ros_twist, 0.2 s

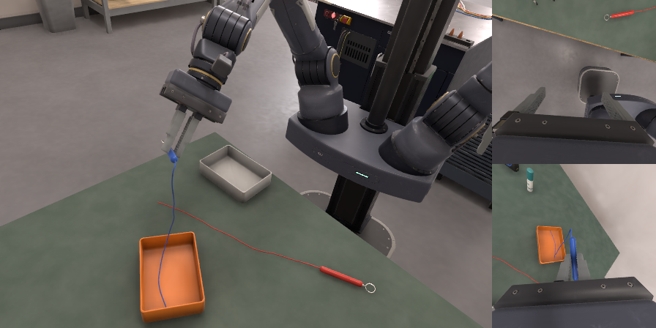R 698 -155 248, 70 9 -71, 59 -62 51, 11. L 321 332 267, 0 0 -100, 0 -100 0, 110. Camera 1031 216 630, -64 -42 -64, -60 79 8

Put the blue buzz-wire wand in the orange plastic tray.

right_twist: {linear: {x: -0.005, y: 0.023, z: -0.163}, angular: {x: -0.09, y: 0.34, z: -0.04}}
right_gripper: {position: 0.000}
left_twist: {linear: {x: 0.000, y: 0.000, z: 0.000}, angular: {x: 0.00, y: 0.00, z: 0.00}}
left_gripper: {position: 0.110}
